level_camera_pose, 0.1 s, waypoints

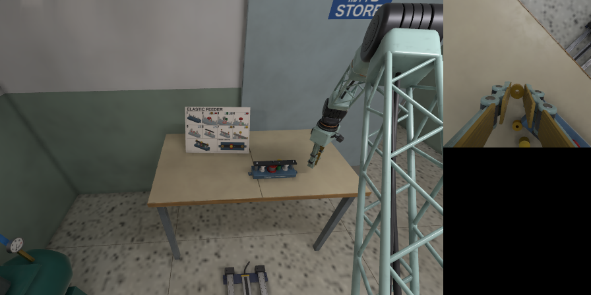R 513 769 816, 1 100 1, -76 1 -65, 26. Camera 1670, 0 63 78, 100 0 0
R628692454501600501424501435026

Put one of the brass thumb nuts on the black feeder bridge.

R608683458500600500488500401000
